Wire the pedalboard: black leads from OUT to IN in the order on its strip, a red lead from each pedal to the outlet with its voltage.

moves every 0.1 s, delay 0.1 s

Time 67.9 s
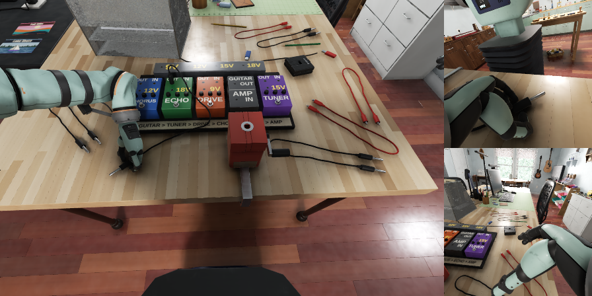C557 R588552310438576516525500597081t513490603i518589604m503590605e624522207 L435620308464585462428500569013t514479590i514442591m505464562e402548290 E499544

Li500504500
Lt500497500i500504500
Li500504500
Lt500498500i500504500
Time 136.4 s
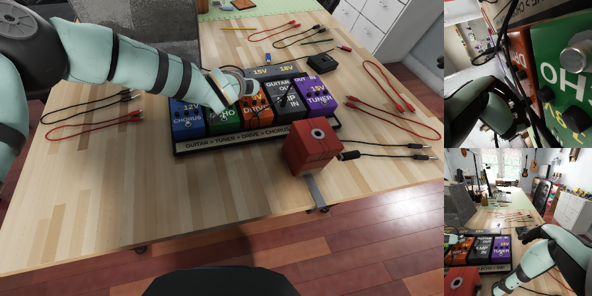C558 R587552310438576516525500597081t513490603i518589604m503590605e623521207 L512600364486551585401490489005t515473590i515449593m505462553e440533297 E499544

Lt500502499i500498499
L499498499t499508501i499492499m500501504
Li499492499m500501506
Lt499503501i499496500m500501507
Lm500500505
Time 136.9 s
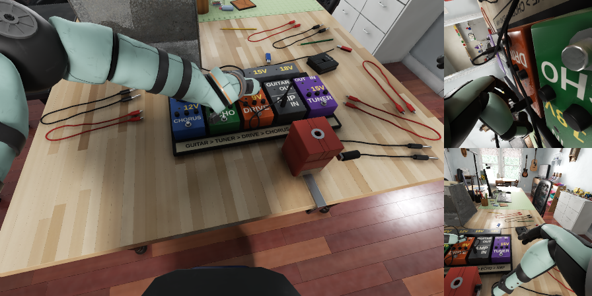C558 R587552310438576516525500597081t513490603i518589604m503590605e623521207 L512600364486551585401490489014t515479590i514443591m505463556e440533297 E499544

L500498498i500501500m500500504
L500496495
L500491492
L500484490e502485497
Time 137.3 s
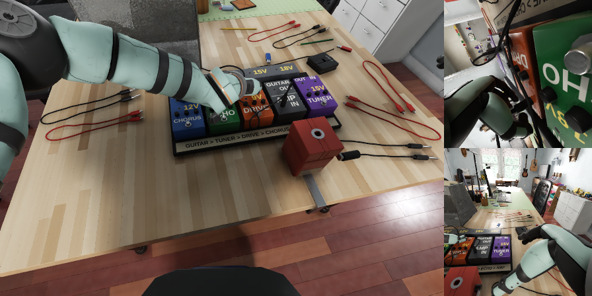C558 R587552310438576516525500597081t513490603i518589604m503590605e623521207 L512599363486552585401490489014t514479591i514442592m505464562e440532297 E499544

L500477490
L500470492
L501466492
L501464490
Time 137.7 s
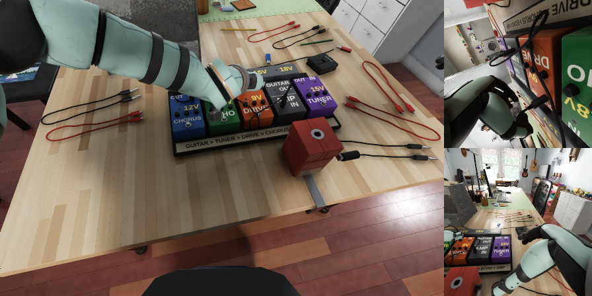C557 R587552310438576516525500597081t513490603i518589604m503590605e623521207 L513589359486551585401490489014t514479591i514442592m505464562e440521295 E499544

L501466486
L502470480e502471487
L502477479e504477489
L502485484e502486493
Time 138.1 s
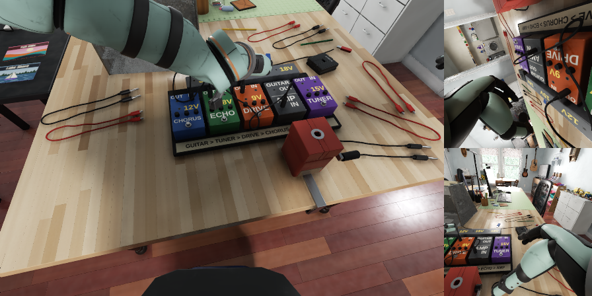C558 R588552310438576516525500597081t513490603i518589604m503590605e623521207 L514575352486551585401490489014t514479591i514442592m505464562e440508289 E499544

L501491490e502494497
hold
hold
hold
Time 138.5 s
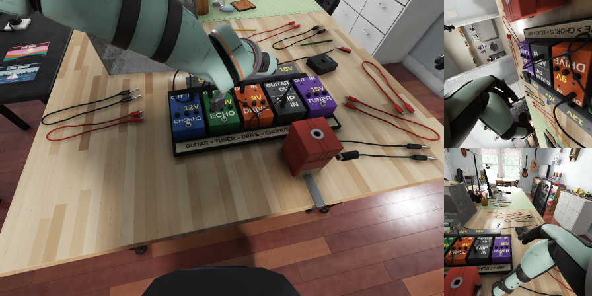C557 R587553310438576516525500597081t513490603i518589604m503590605e623521208 L515573349486551585401490489014t514479591i514442592m505464562e440507289 E499544

hold
L495496499499498498500t499506500i499494500
L490494499498496496500t498511501i498489500
L483492500497494493500t499516506i499484506
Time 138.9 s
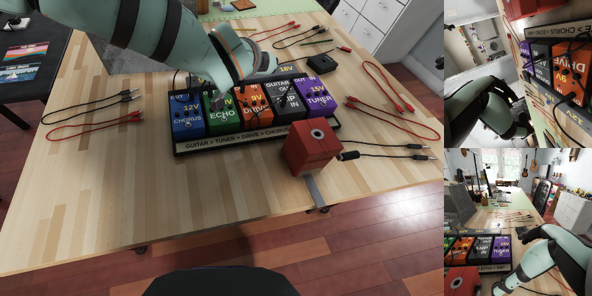C557 R587552310438576516525500597081t513490603i518589604m503590605e623521207 L513572349485553584401492487018t514482591i514439592m505464562e438506288 E499544

L475490502495491490500t499513507i499488507
L468489503494488486500i500492506
L463488503493486484500i500497502
L461489503492485483500
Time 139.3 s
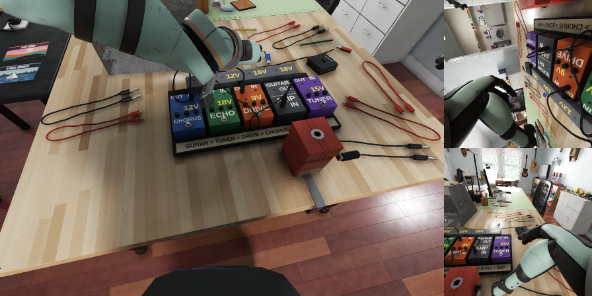C557 R587552310438576516525500597081t513490603i518589604m503590605e623521207 L504569350483560578403505475039t513496597i512425598m505464562e428507288 E499544

L461489504492484483500e468503492
L460492504492484483500e468503490
L461494503492484483500e469506490
L461496503492485483500e470507489
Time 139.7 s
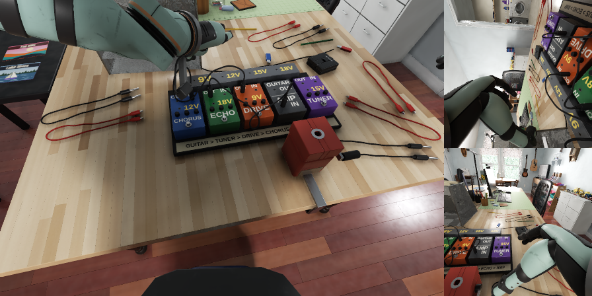C557 R588552310438576516525500597081t513490603i518589604m503590605e624521207 L487565352484574565416524451041t512497598i513424599m505464562e412508284 E499544

L459499504492485483500e471508488
L459500504492484483500
L460502503492484483500
L460505503492485483500
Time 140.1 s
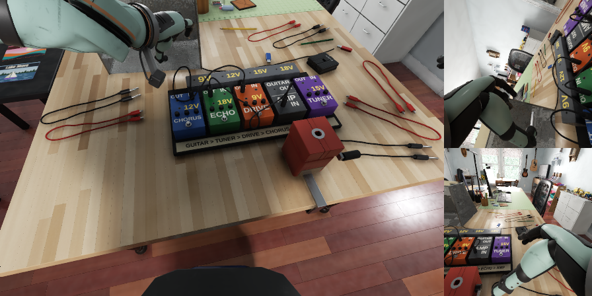C558 R588552310438576516525500597081t513490603i518589604m503590605e624521207 L470565353491585552439536430041t512497598i513424599m505464562e399511278 E499544

L460507503492485483500
L460509504492484483500
L460510504492484483500e482509487
L459512503492484483500e484508487
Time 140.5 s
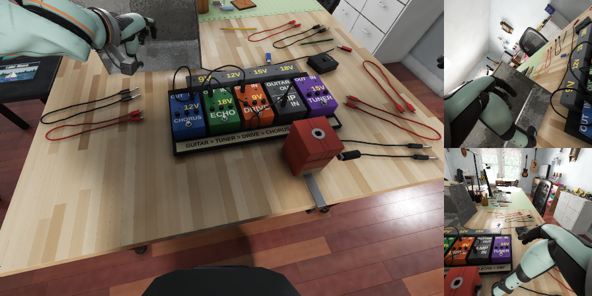C558 R588552310438576516525500597081t513490603i518589604m503590605e624521207 L453569355504592540468539414041t512497598i513424599m505464562e388517272 E499544

L459514503492484483500e485510488
L459517503492485483500e486512489
L460519503493485483500e488511490
L460521503492484483500
